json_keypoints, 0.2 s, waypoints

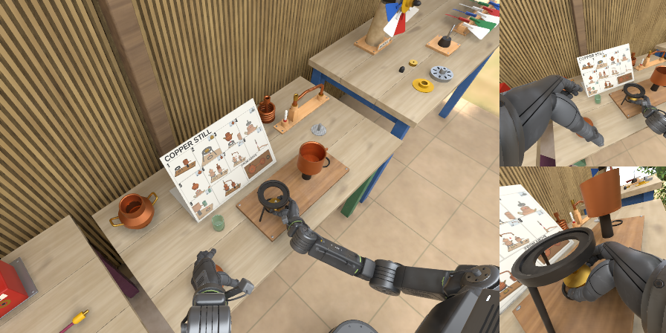R 668 -125 45, 84 17 -51, 21 -98 1, 44, tips 12 9 104, 20 66 105, 4 66 106, -9 36 47, -18 35 43. L 523 222 382, 0 -53 -85, -100 0 0, 81, tips 13 10 103, 18 -89 104, 3 -89 105, -11 -90 102, -24 -88 86. Base. Camera 322 331 1099, 42 -39 -82, -68 -73 0
{"right": {"points": [566.9, -145.8, 105.9, 661.4, -93.7, 44.4, 674.6, -156.5, 44.9], "thumb": [12.4, 8.8, 104.1], "index": [20.3, 65.7, 104.9], "middle": [4.5, 65.7, 105.6], "ring": [-8.9, 36.3, 46.9], "little": [-18.4, 35.2, 43.1]}, "left": {"points": [523.3, 285.5, 483.5, 472.7, 222.3, 381.7, 573.3, 222.0, 381.5], "thumb": [12.6, 10.3, 103.3], "index": [17.7, -89.0, 104.3], "middle": [3.3, -89.5, 105.3], "ring": [-10.6, -90.1, 102.1], "little": [-23.6, -87.9, 85.7]}, "base": [0.0, 0.0, 0.000]}

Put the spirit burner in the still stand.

{"right": {"points": [579.6, -145.3, 103.0, 675.5, -100.2, 41.5, 685.8, -148.7, 41.9], "thumb": [14.0, 24.9, 102.0], "index": [19.9, 57.8, 103.7], "middle": [4.3, 57.8, 103.9], "ring": [-9.1, 36.5, 46.8], "little": [-18.1, 35.2, 43.1]}, "left": {"points": [523.3, 285.7, 483.5, 472.6, 222.5, 381.7, 573.2, 222.2, 381.5]}, "base": [0.2, -0.2, 0.000]}
